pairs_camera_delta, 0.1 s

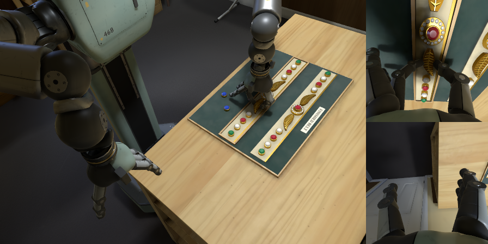R -125 145 627, 15 61 78, 69 -63 36, 126, tips 0 -75 145, 23 74 147, 0 74 147, -23 74 147. L 266 -70 1015, 15 61 78, 73 46 -50, 17, tips 0 22 144, 23 -95 135, 0 -13 146, -23 -95 135. Base. Camera 822, -15 -61 -78

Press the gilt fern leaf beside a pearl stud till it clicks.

R: position x=+0 y=+0 z=+0 rotation rx=+0.0 ry=+0.0 rz=+0.0 | L: position x=+0 y=+0 z=+0 grip=+1 thumb thumb_x=+0 thumb_y=+1 thumb_z=+0 index index_x=+0 index_y=+0 index_z=+0 middle middle_x=+0 middle_y=-1 middle_z=+0 ring ring_x=+0 ring_y=-1 ring_z=+0 | base forward=+0 left=+0 turn_left=+0.0
